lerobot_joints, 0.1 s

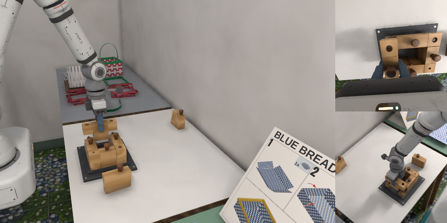R joints -19 21 133 -1 26 24, 416 122 115, 0 -1 -100, -7 -100 1, 36. Torso joints 525. Camera 235 -789 579, 43 81 -41, 89 -46 2
{"j1.pos": -19.1, "j2.pos": 21.1, "j3.pos": 133.0, "j4.pos": -0.8, "j5.pos": 25.8, "j6.pos": 23.6, "grip.pos": 32, "t1.pos": 525.3}

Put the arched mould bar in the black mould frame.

{"j1.pos": -19.1, "j2.pos": 21.9, "j3.pos": 133.0, "j4.pos": -0.8, "j5.pos": 24.9, "j6.pos": 23.6, "grip.pos": 0, "t1.pos": 525.4}
